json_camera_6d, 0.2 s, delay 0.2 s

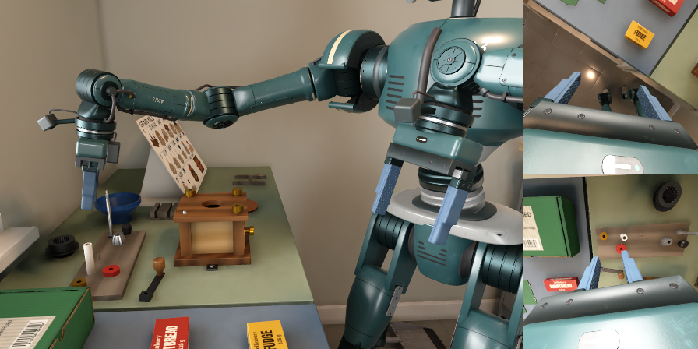R -326 46 769, -18 96 22, -28 -26 93, 38. L 198 61 552, -29 95 14, -39 -25 89, 102. Base. Camera 444, 0 -96 -28
{"right": {"position": [-0.326, 0.046, 0.769], "rotation": [-0.945, -0.103, -0.310, -0.275, -0.262, 0.925], "gripper": 0.038}, "left": {"position": [0.198, 0.061, 0.552], "rotation": [-0.875, -0.199, -0.442, -0.390, -0.253, 0.885], "gripper": 0.102}, "base": [0.000, 0.000, 0.000]}

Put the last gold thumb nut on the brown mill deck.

{"right": {"position": [-0.348, 0.149, 0.767], "rotation": [-0.924, -0.126, -0.360, -0.319, -0.262, 0.911], "gripper": 0.038}, "left": {"position": [0.198, 0.061, 0.552], "rotation": [-0.875, -0.198, -0.442, -0.390, -0.253, 0.885], "gripper": 0.102}, "base": [0.000, 0.000, 0.000]}
